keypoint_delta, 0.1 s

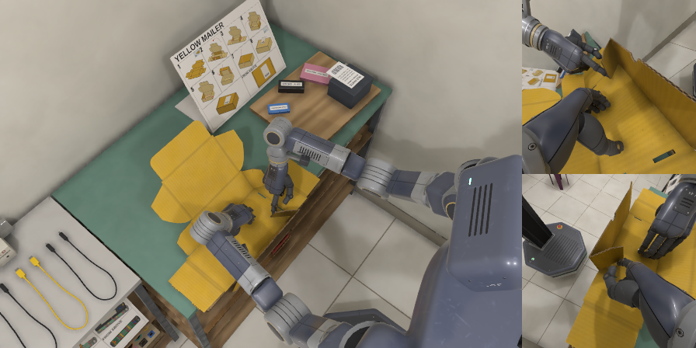R 92 1214 694, 47 87 14, -56 42 -72, 0, tips 39 83 86, 18 133 106, 5 40 64, -10 38 59, -21 38 54. L -67 1242 575, -6 100 6, -65 1 -76, 71, tips 14 -2 124, 20 -89 125, 4 -89 125, -13 -90 122, -27 -91 108. Base. Camera 2039, 0 85 53, 100 0 0

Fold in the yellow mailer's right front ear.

R497494506501499502501499502t500500500i513508493m500500500r500500500l500500500 L502514498503500500498502493t502496501i501501501m500500500r500499500l500500500 B500500500
